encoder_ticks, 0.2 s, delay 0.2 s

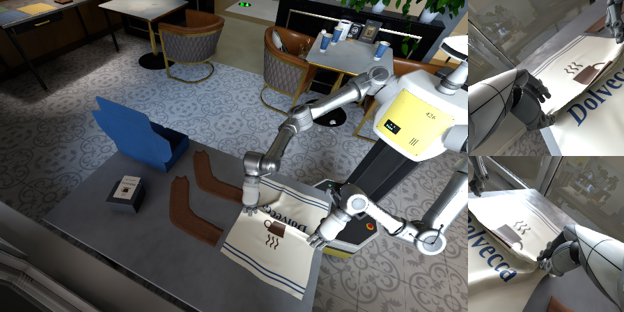R joints 62 24 -47 54 75 -57 -19, 813 -95 48, -8 7 -99, 66 75 0, 0, tips 17 43 134, 28 53 135, 7 55 134, -11 51 131. L joints 34 23 -42 105 6 -95 73, 654 124 54, 4 -10 -99, -94 -35 0, 37, tips 14 -23 133, 25 -77 137, 6 -75 135, -11 -76 132. Torso joints 708. Base. Camera 1164 236 947, -37 -54 -76, -87 50 6
2754,2322,1518,2659,2905,1398,1834,0,17,43,134,28,53,135,7,55,134,-11,51,131,2429,2305,1572,3246,2121,967,2883,37,14,-23,133,25,-77,137,6,-75,135,-11,-76,132,708,0,0,2048

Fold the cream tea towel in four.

2749,2312,1517,2640,2905,1409,1819,0,20,72,121,20,36,128,6,48,131,-11,52,132,2429,2301,1554,3228,2114,984,2898,37,14,-23,134,25,-77,136,6,-77,136,-11,-77,132,709,0,0,2048
